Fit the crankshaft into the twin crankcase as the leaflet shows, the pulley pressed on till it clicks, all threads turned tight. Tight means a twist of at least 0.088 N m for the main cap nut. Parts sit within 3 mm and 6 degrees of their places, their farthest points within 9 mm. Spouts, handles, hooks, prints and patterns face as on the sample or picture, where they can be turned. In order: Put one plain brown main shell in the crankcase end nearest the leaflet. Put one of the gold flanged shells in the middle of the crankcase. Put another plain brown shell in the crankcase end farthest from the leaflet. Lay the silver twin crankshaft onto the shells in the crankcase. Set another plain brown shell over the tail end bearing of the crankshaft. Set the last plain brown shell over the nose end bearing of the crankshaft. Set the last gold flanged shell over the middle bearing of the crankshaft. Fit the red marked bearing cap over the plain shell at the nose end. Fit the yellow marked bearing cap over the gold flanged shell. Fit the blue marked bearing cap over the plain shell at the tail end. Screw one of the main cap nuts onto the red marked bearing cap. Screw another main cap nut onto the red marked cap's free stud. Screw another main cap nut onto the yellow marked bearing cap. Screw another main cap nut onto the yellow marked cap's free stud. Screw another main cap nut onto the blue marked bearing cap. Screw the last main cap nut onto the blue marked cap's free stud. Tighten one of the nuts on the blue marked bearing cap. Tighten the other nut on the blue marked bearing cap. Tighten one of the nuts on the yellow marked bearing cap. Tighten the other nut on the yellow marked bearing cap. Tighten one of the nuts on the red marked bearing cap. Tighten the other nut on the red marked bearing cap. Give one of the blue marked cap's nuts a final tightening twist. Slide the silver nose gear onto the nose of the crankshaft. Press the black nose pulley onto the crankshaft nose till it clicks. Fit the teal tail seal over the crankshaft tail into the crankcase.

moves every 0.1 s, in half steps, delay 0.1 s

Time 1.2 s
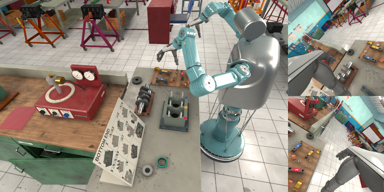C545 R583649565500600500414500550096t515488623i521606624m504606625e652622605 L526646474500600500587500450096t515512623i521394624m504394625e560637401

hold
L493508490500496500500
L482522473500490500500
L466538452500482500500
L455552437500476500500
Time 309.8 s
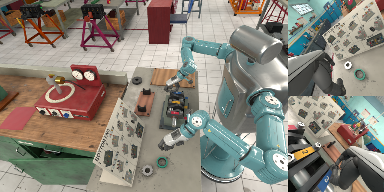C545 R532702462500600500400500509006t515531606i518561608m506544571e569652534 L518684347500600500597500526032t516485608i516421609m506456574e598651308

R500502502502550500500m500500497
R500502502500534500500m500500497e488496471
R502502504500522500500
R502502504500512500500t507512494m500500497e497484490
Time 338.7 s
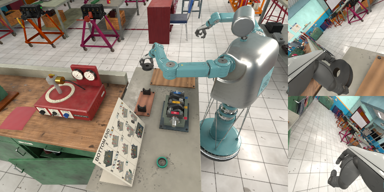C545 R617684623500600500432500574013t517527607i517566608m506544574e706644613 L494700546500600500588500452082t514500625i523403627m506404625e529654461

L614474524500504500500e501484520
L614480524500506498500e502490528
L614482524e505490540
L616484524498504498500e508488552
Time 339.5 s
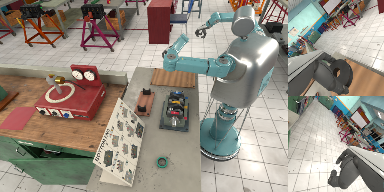C545 R617684623500600500432500574013t517527607i517566608m506544574e706644613 L540692555499600500585501447082t514500625i523402627m506404625e531649476

L581470516e522480557
L553470510500502500500e517482537
L526480504e509486517
hold
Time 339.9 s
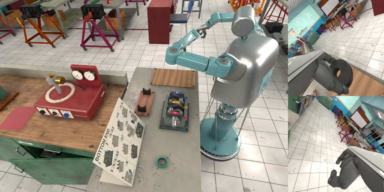C545 R617684623500600500432500574013t517527607i517566608m506544574e706644613 L560686559499600500583500445082t515501625i523402627m506405625e535645488

L502496500
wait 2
L500498500
hold
B498504502
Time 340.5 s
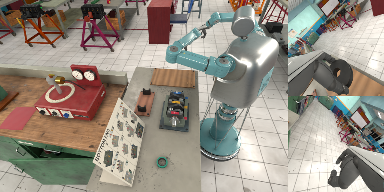C545 R617684622500600500432500574013t517527607i517566608m506544574e706644613 L562686559500600500583500445082t515501625i523402627m506405625e536644489

B496510505
B493518509
B489525513
B486531517
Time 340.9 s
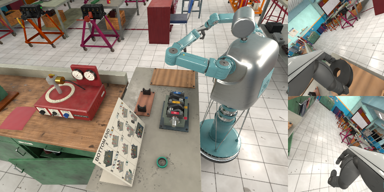C545 R612685616500600499431500572013t517527607i517566608m506544574e703644610 L558686552500600500584500446082t515501625i524402627m506405625e534644483

B484537520
B481543523
B478548525
B476552528
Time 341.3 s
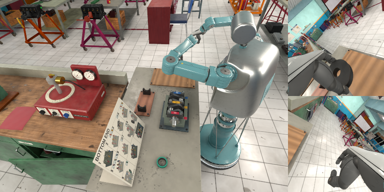C545 R596685595500600499426500568013t517527607i517566608m506544574e688644596 L546686528500600500588500452082t515501625i524402627m506405625e527644459

B475555530
B474558531
B473561532
B471562533
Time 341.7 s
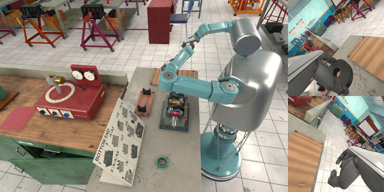C545 R575685563500600500420500560013t517527607i517566608m506544574e668644573 L532686491500600500592500460082t515501625i524402627m506405625e520644422

Lt502467499i499511502 B471563534
B471563534
B472562533
B473560532
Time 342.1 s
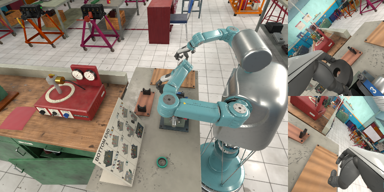C545 R556684524500600500414500552013t517527607i517566608m506544574e647644545 L521686448500600500595500470082t515501625i523403627m506404625e516644379

B474557531
B475554530
B477550527
B479546525
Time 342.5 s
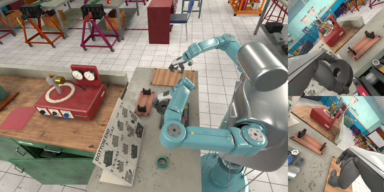C545 R544684493500600500410500544013t517527607i517566608m506544574e630644517 L515686414500600500598500478082t515500625i523403627m506404625e516644339

B482541522
B485535519
B487529515
B490522512
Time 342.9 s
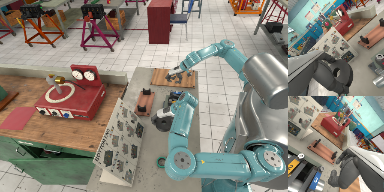C545 R535684463500600500407500537013t517527607i517566608m506544574e620644496 L512686382500600500599500486082t515500625i523403627m506404625e519644311

B494515508
B497508504
hold
hold
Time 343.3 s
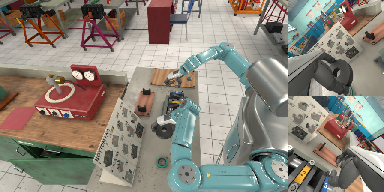C545 R533684455500600500406500535013t517527607i517566608m506544574e617644487 L512686373500600500599500488082t515500625i523403627m506404625e521644299

hold
hold
hold
L502500502508496497500
